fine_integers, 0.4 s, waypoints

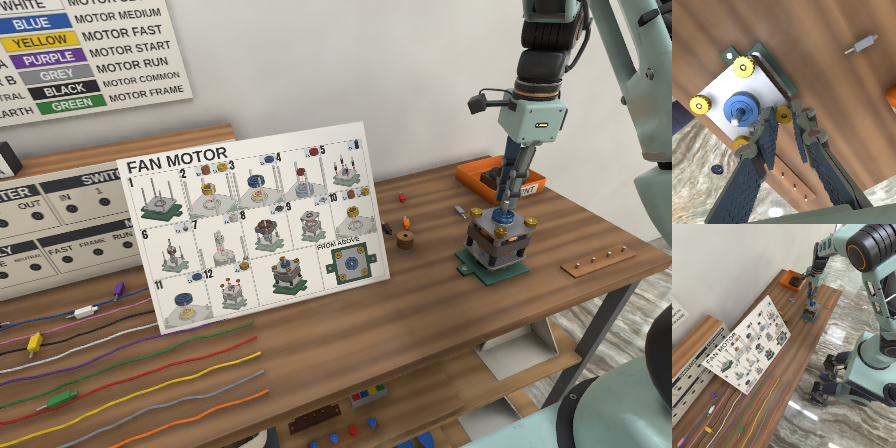R 440 -224 133, 0 0 -100, 92 -38 0, 17. Base. Camera 16 244 489, 77 -24 -59, -33 -94 -6
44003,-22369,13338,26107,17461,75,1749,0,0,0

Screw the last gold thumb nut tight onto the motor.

44008,-22368,13237,31192,3342,-27,882,-6,-2,0
